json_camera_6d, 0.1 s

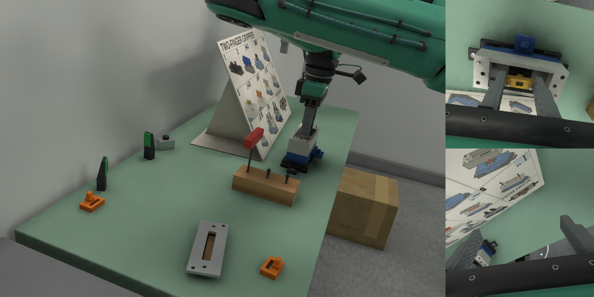R 217 -300 1186, -11 91 41, 67 -23 71, 110. L 208 -52 979, -12 91 41, -37 34 -86, 39. Camera 1217, 12 -91 -41
{"right": {"position": [0.217, -0.300, 1.186], "rotation": [-0.737, -0.351, 0.578, 0.667, -0.233, 0.708], "gripper": 0.110}, "left": {"position": [0.208, -0.052, 0.979], "rotation": [0.921, 0.254, -0.295, -0.370, 0.339, -0.865], "gripper": 0.039}}

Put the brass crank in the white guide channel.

{"right": {"position": [0.217, -0.300, 1.186], "rotation": [-0.737, -0.351, 0.578, 0.667, -0.234, 0.708], "gripper": 0.110}, "left": {"position": [0.207, -0.046, 0.981], "rotation": [0.921, 0.255, -0.295, -0.370, 0.339, -0.865], "gripper": 0.000}}
